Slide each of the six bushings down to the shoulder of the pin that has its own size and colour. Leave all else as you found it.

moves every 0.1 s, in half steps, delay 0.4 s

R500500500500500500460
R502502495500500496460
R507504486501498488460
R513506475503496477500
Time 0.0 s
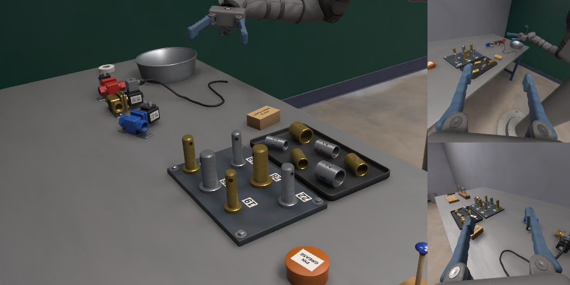C528 R489577540480511403402488519124e580583631 L624563444414524545547500588124e736590460

R520508461505496467500
R525510452506496458460
R528510444506496454461
R529512443507496451500
R529512441509498450500
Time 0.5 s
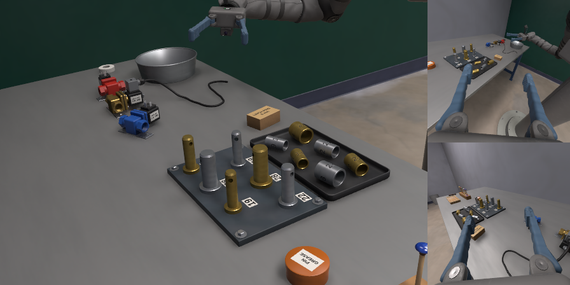C528 R490578539481512402402493518113e580583632 L624563444414524545547500588124e736590460

R529512441510498449500
R529514441510500449500
R529512441513500450500
R530514441513500450500
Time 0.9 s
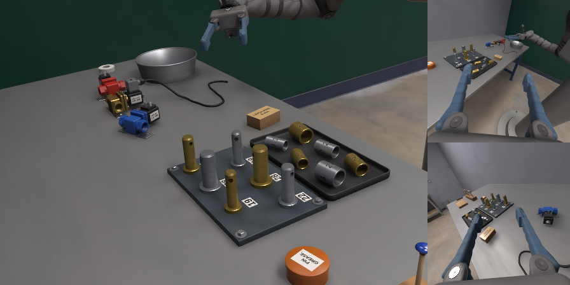C528 R494579531487519403402516516075e575580633 L624564444414524545547500588124e736590460

R530514441513502450500
R530514441514502452500
R530514441516504451500
R530514439518504452500
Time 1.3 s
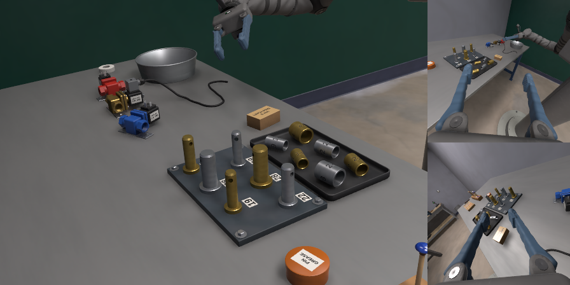C528 R499581521494526404410541517047e568576634 L624564444414524545547500588124e736590460

R530514439518506452500
R530514439518508452500
R530514439519510454500
R530514441521510454500
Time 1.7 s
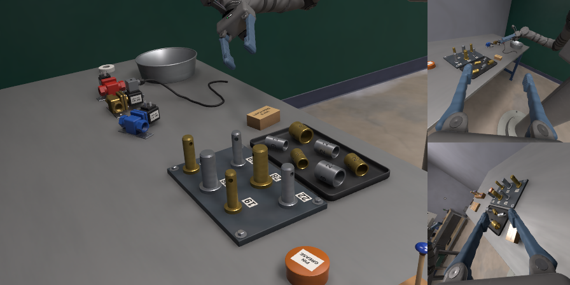C528 R503584512502534406424562521047e559571633 L624564444414524545547500588124e736590460

R530514439522510455500
R530516439522512455500
R530516439524512456500
R530516439524514456500
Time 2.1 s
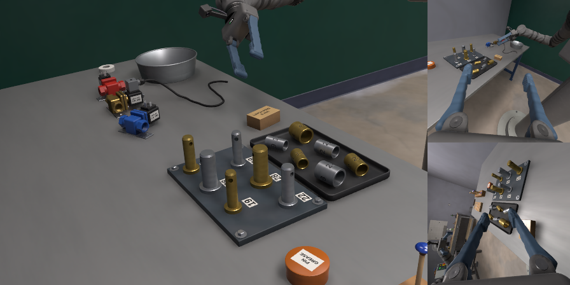C528 R508586502508542410444577530047e549567630 L624564444414524545547500588124e736590460

R532516438524514456500e431466443
R532516438525516458500e434468440
R532516438526518460500
R530516439527518462500
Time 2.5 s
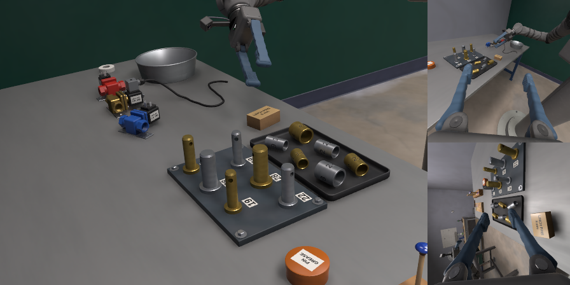C528 R513588492514549414466584542047e537561624 L624564444414524545547500588124e736590460

R530516439529520461500
R529518437529520463500
R529518437529522463500
R531518436528522465500
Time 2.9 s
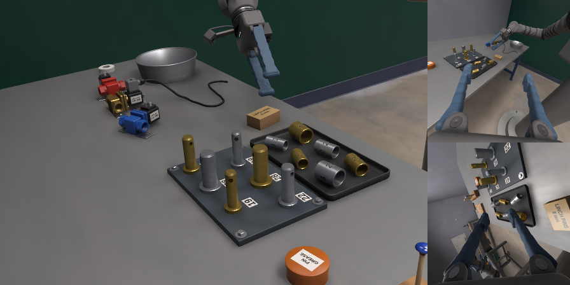C528 R518591482520557420489582556047e526556615 L624564444414524545547500588124e736590460

R531518436529524467500
R533518435532524468500
R533520435532526468500
R532520433533526470500
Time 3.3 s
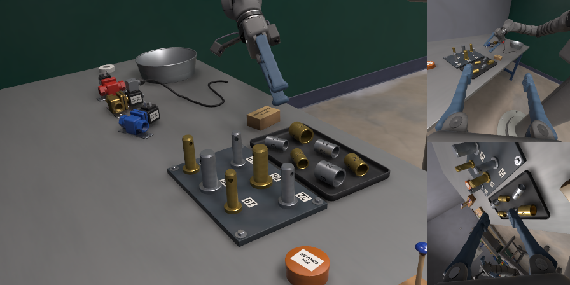C528 R522594472525564427512572568047e518554602 L624564444414524545547499588124e736590460

R532520433532528473500
R532520433532528473500
R533522435533530475500
R533526435533530476500
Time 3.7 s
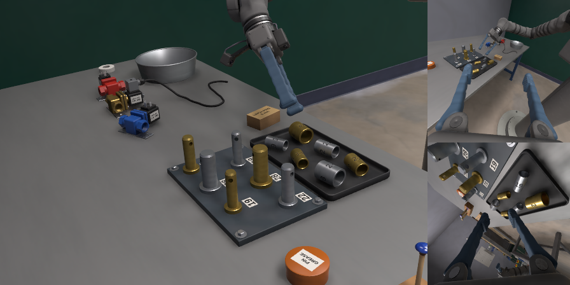C528 R527597462528571435534556575047e516561587 L624564444414524545547499588124e736590460

R532528433534532478500
R530530434532532479500
R529532437531534482500
R529534441530534484500
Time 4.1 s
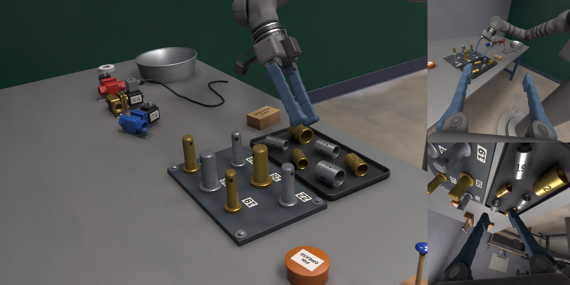C528 R532600452530577443553536577047e517566571 L624564444414524545547500588124e736590460

R525534452527530488500
R518532466522524490500
R509526481515516494500
hold
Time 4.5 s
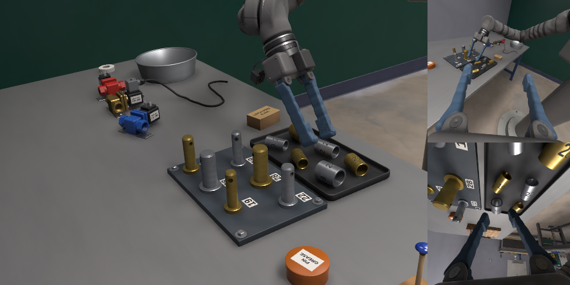C528 R537605441531582452569515571047e519568554 L624564444414524545547499588124e736590460

hold
hold
hold
R503514497
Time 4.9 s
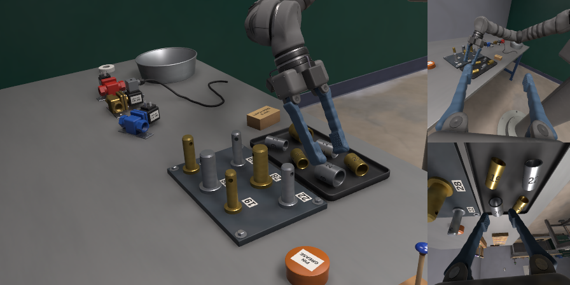C528 R540610435530586459579501561047e522569544 L624564444414524545547500588124e736590460

R506526493
R507538490
R507542490
R506538493
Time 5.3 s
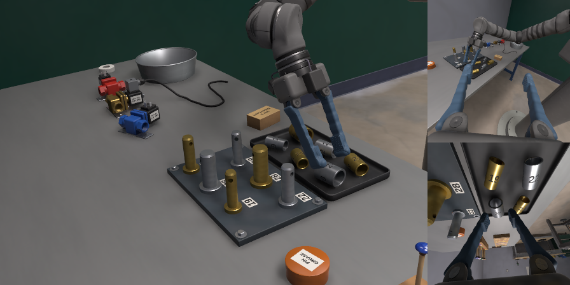C528 R540611434530587460580500560047e522569543 L624564444414524545547500588124e736590460

R504532494
R503520497500502500500
hold
R502504499
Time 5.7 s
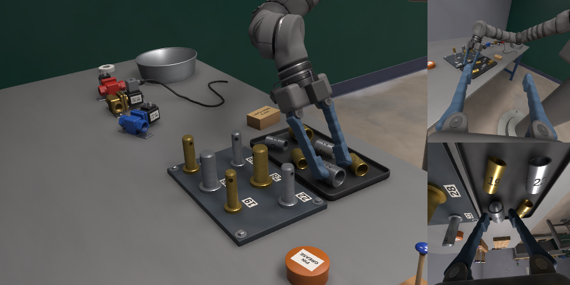C528 R541617433530586460580500560047e524571542 L624564444414524545547500588124e736590460

hold
hold
R500500500500500500460
R500500500500500500460
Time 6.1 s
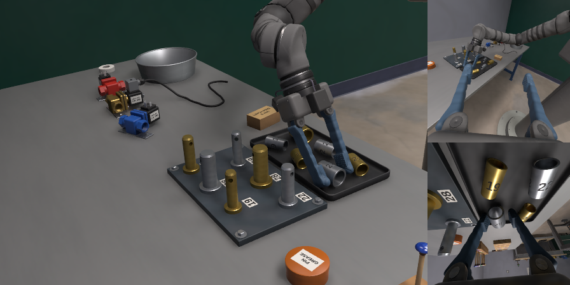C528 R541620433530586460580500560047e525573542 L624564444414524545547500588124e736590460

R500500500500500500460
hold
R500500500500500500461
hold
R500494500498496501500
R498482501497492503500
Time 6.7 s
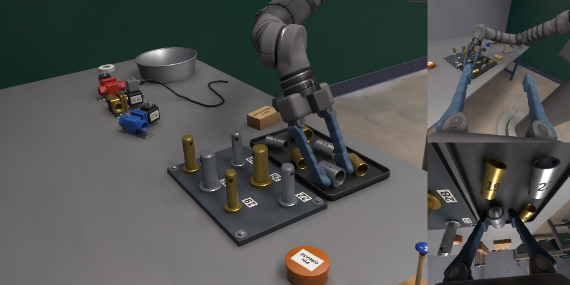C528 R542620432530586460580500560039e525573542 L624564444414524545547500588124e736590460

R497472499492486506500
R497466499489480509500
R497464499487476510500
R497464499483472512500
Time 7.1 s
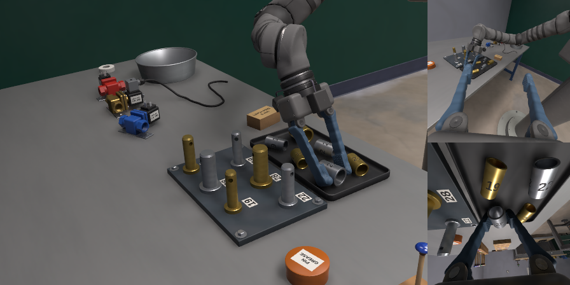C528 R542620432530586460580500560035e525573542 L624564444414524545547500588124e736590460

R496462500482468513500
R493460499478464514500
R490458498477460517500
R487456499476460519500
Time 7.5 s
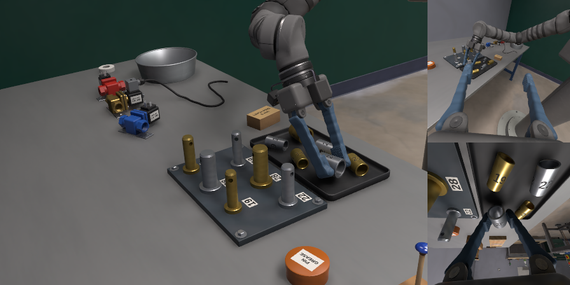C528 R541615432530586458573508568035e524571542 L624564444414524545547500588124e736590460

R484456498476458519500
R482458499474460520500
R478462499474460520500
R473462499474460520500
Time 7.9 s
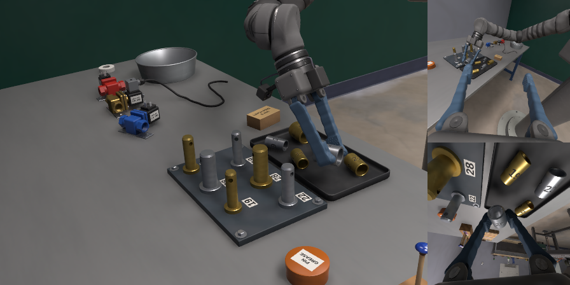C528 R540609432532583454557522579035e521569544 L624564444414524545547500588124e736590460

R471464498475460522500
R469466499473460523500
R469470499474462525500
R467470499474462525500
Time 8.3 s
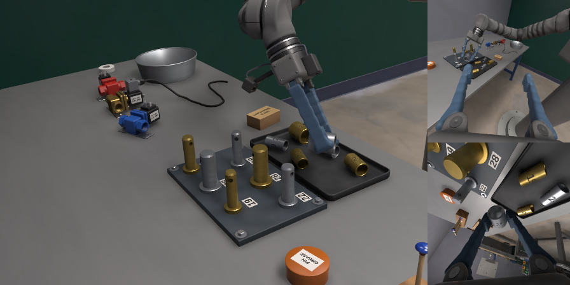C528 R537602432533580450535538585035e519565546 L624564444414524545547500588124e736590460

R462472499474464525500
R460476498472464526500
R460478498472464526500
R460482498472464526500e495496509
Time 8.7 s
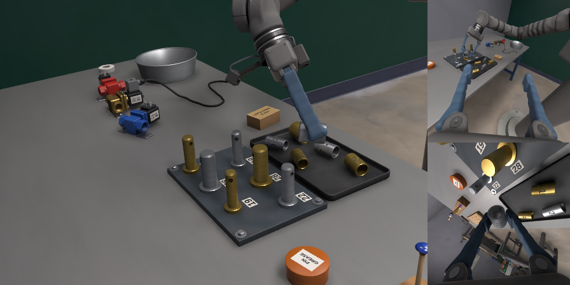C528 R532597432534577447511553584035e516562548 L624564444414524545547500588124e736590460

R458482499473464527500
R458486499473464527500
R457488497473466527500
R455490498472466530500
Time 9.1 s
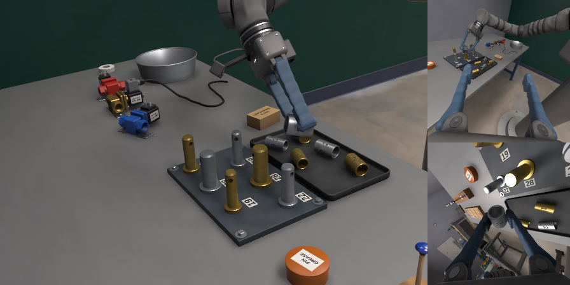C528 R526593432535574442486565575035e515560550 L624564444414524545547500588124e736590460

R455492498472466530500
R455492498472466530500
R455494498472468530500
R456496500472468530500
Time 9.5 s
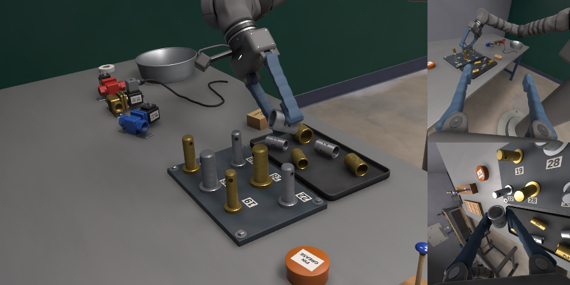C528 R520591431536570439463571560035e514559552 L624564444414524545547500588124e736590460

R456498500473470532500
R456498500473470532500
R455500498473470532500
R455500498473470534500
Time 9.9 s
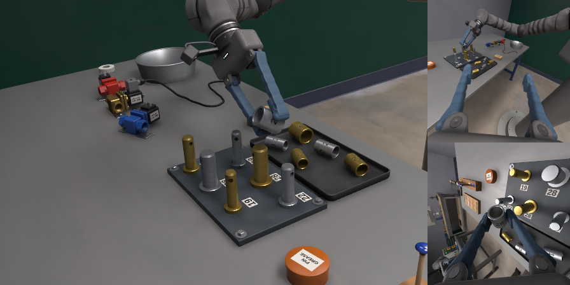C528 R513590431536567435442571540035e513558552 L624564444414524545547500588124e736590460

R455502498472470535500
R457502497472470535500
R455504498472472535500
R455506498472472535500
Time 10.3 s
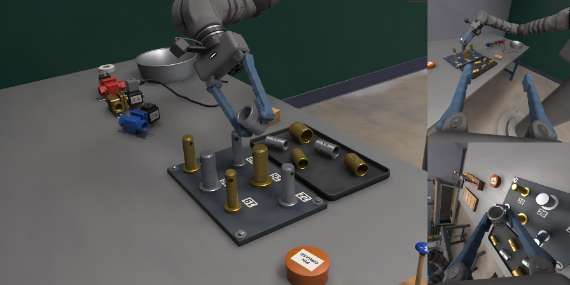C528 R506590431537563431425564519035e513557553 L624564444414524545547500588124e736590460

R455506498472474536500
R456508500472474536500
R458508499472474536500
R458510499472474536500
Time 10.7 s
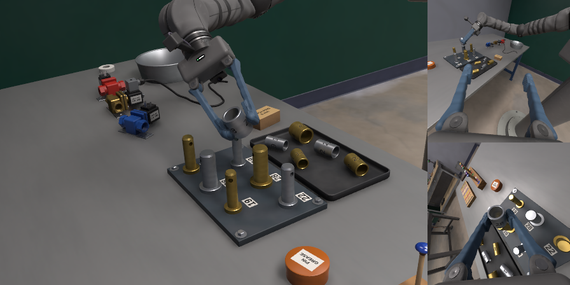C528 R499591431537559428413550497035e513557552 L624564444414524545547500588124e736590460

R460512498472476536500
R460516498472476536500
R467516499475480533500
R476516500482484528500
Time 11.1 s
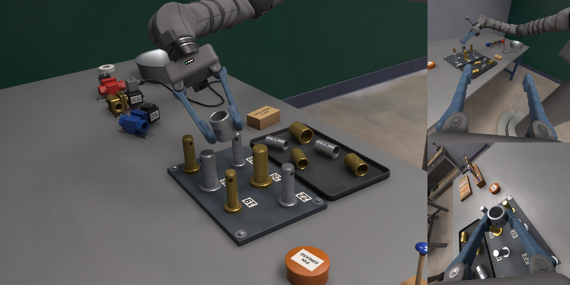C528 R492592430536555425407530477035e514558550 L624564444414524545547500588124e736590460

R487512499487490519500
R491508500494494511500
hold
R498502501
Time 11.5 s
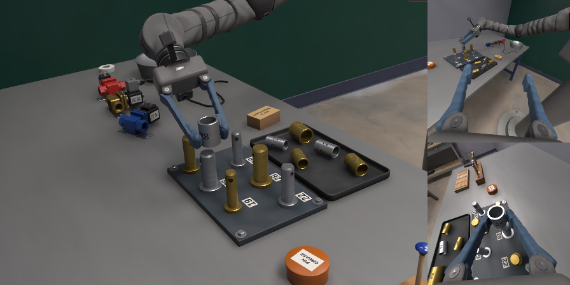C528 R486594430536551422408508463035e515558547 L624564444414524545547500588124e736590460

hold
hold
R500502500501500497500
R500506500502500495500
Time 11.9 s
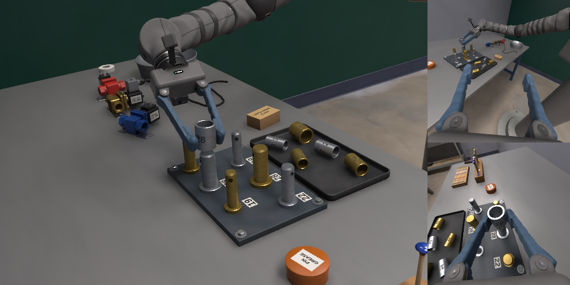C528 R485596430535550421409500459035e515558546 L624564444414524545547500588124e736590460

R500512500503500492500
R500516500503500492500
R500520500
R500524500
R498530501
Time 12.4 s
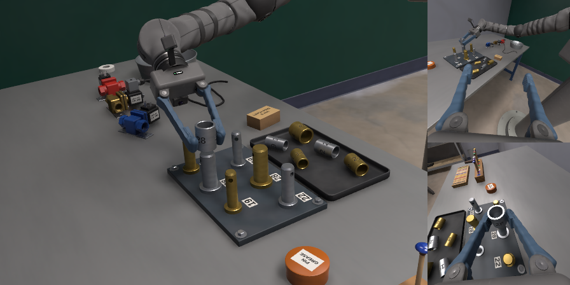C528 R485596430536550421409502459035e515558545 L624564444414524545547500588124e736590460

R498538501
R500550500
R500562500
R500566500
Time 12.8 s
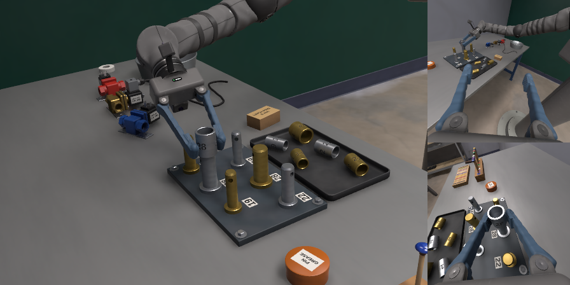C528 R485599430538550422409505459035e516558543 L624564444414524545547500588124e736590460

R500562500
R500550500
R500536500
R500522500
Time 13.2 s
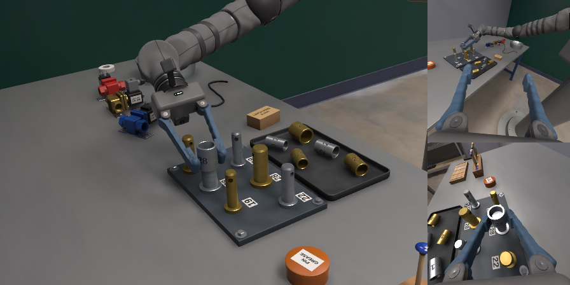C528 R485607430538550422409505459035e518560540 L624564444414524545547500588124e736590460

hold
hold
hold
hold
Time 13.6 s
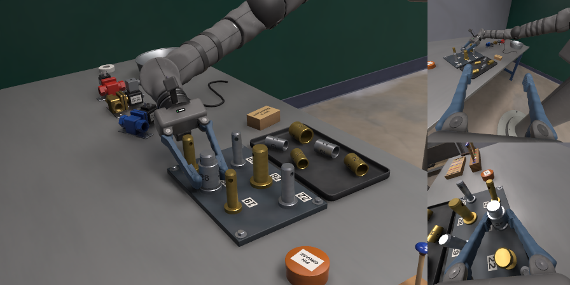C528 R485615430538550422409505459035e520561535 L624564444414524545547500588124e736590460

R500508500502500499511
hold
hold
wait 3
R498490505
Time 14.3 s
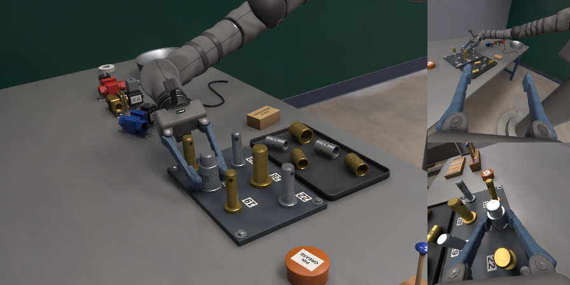C528 R485615430538550422409505459036e520561534 L624563444414524545547500588124e736590460

R493476514
R488452527
R484426542
R489406555
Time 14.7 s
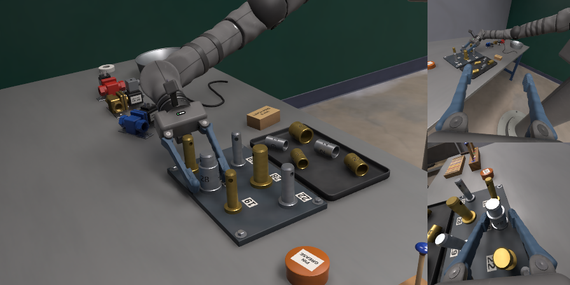C528 R485616430538550422409505459046e521561534 L624564444414524545547500588124e736590460

R507394565501502502500e467492622
R534400566506504504500
R566414565512510508500
R593436557515512509500
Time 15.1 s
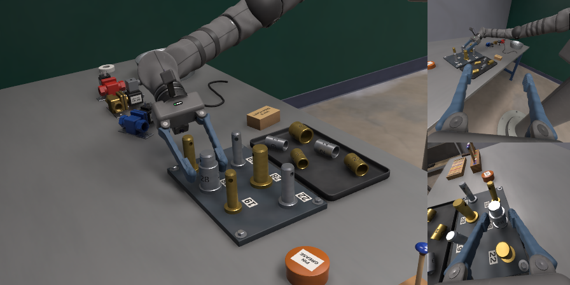C528 R483610433537550422409505459046e518561541 L624564444414524545547499588124e736590460

R617460547517514510500
R630484536519514509500
R635508528519516509500
R632530522518516507500
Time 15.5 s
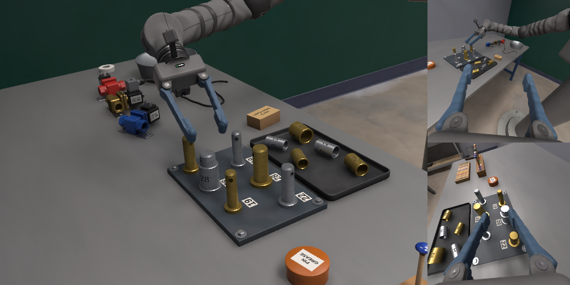C528 R486595443534553423407504462046e513559561 L624563444414524545547500588124e736590460

R628550518520516506500
R615564512520514506500e511524500
R596580510520514506500e513536485
R570584506518514505500
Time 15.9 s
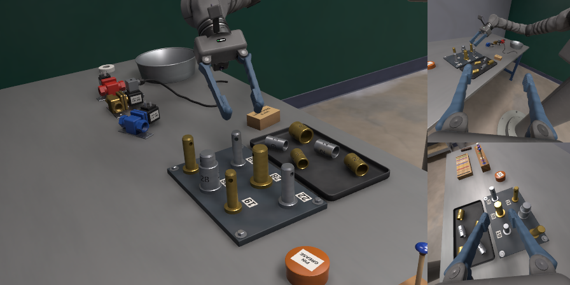C528 R504591450524563426404502471046e512555578 L624564444414524545547499588124e736590460

R543576503514512502500
R522556501510508502500
R512532501
R504514500
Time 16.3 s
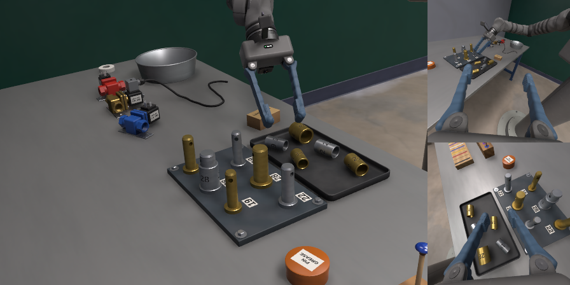C528 R523600452515572432402501479046e513557580 L624564444414524545547499588124e736590460

hold
hold
hold
R500514496500500500490
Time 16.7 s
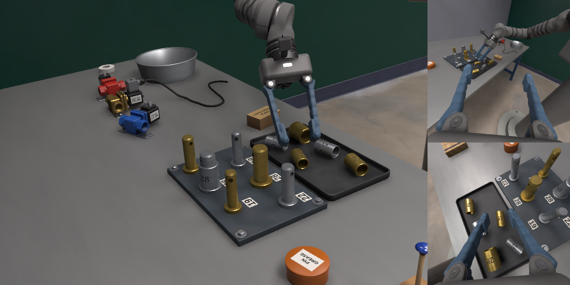C528 R529610453510576436401500485046e515561577 L624564444414524545547500588124e736590460

R501528493
R503540488
R503542488
R503538488
R502532490
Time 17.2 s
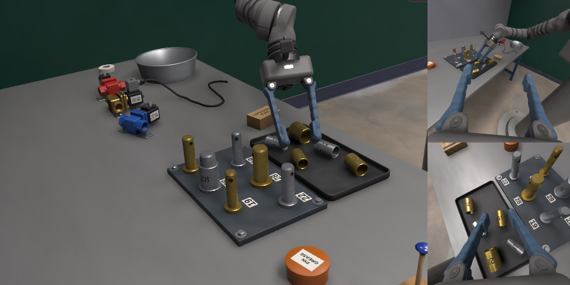C528 R529611452510577436401500485046e515562577 L624564444414524545547500588124e736590460

R499522494
hold
hold
hold
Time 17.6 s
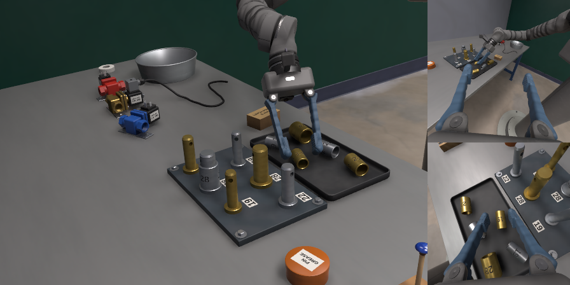C528 R529617451510577436401500485046e516565575 L624564444414524545547499588124e736590460

hold
hold
hold
R500500500500500500464
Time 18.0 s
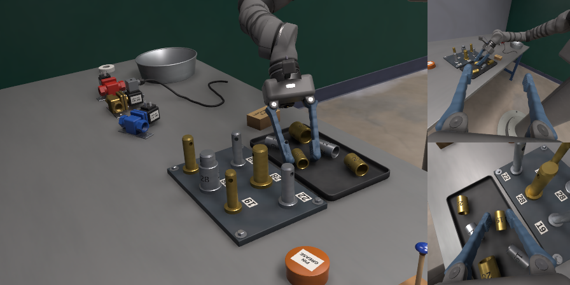C528 R529620450510577436401500485036e517567575 L624564444414524545547500588124e736590460

hold
hold
hold
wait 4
R500492500503498501500
